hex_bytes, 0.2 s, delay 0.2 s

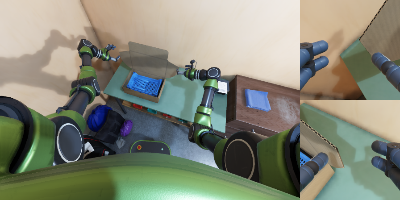R 238 635 560, -27 55 79, 95 0 32, 58, tips 0 -38 145, 12 36 146, -12 37 146. L -273 637 734, 49 46 74, 49 56 -67, 57, tips 0 38 145, 12 -37 146, -12 -36 146. Base. Camera 1661, 0 90 44, 100 0 0

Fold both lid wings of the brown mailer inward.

8337268A87E67FD80D95B8008378008007C78078007D37FA8CF8B68967D78238169608007C380180082E80180083E802800800800
